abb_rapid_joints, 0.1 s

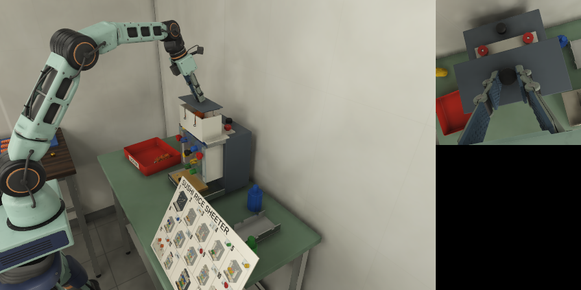R joints -6 30 20 65 -20 65 -154, 676 163 462, 41 -1 -91, 0 -100 1, 28. Torso joints 435. Base. Camera 133 -830 841, 48 74 -48, 84 -54 0
MoveAbsJ [-5.5,30.2,19.5,64.7,-20.1,65.0,-154.2], vmax, fine, tool0;
g_MoveTo 28.2;
Set_torso [435.3];
Set_base [0.0,0.0,0.0];

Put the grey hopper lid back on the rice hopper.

MoveAbsJ [-5.4,29.9,19.5,65.6,-20.2,64.3,-154.1], vmax, fine, tool0;
g_MoveTo 1.5;
